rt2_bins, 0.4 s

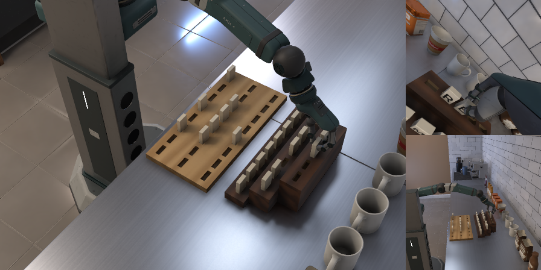R -73 -782 1006, -9 1 -100, -7 -100 0, 7, tips 15 35 124, 25 56 126, 6 58 126. Base. Camera -960 -1090 2099, 52 39 -76, 58 -81 -2

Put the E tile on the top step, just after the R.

0 128 128 126 128 128 128 255 128 121 130 129 132 129 128 130 129 128 128 128
